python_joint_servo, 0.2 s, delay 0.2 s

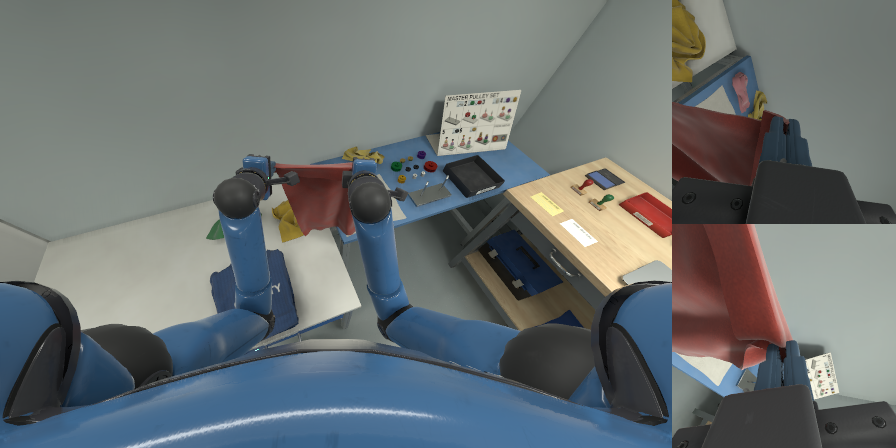R joints -29 16 137 -25 -93 -73, 552 -59 1327, 88 1 -47, 47 -7 88, 7. L joints -7 13 142 -5 -93 88, 562 181 1327, 88 -1 -47, 47 -9 88, 4. Torso joints 844. Base. Head 0 57. Camera 100 0 1756, 54 0 -84, 0 -100 0
right.servo_j([-0.509, 0.273, 2.382, -0.433, -1.619, -1.270])
right.gripper.move(0.007)
left.servo_j([-0.114, 0.222, 2.473, -0.089, -1.618, 1.533])
left.gripper.move(0.004)
torso.move(0.844)
base.move(0.000, 0.000, 0.000)
head.move(0.000, 0.999)

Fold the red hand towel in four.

right.servo_j([-0.488, 0.338, 2.376, -0.432, -1.624, -1.343])
right.gripper.move(0.004)
left.servo_j([-0.108, 0.282, 2.494, -0.098, -1.646, 1.563])
left.gripper.move(0.002)
head.move(0.003, 1.000)
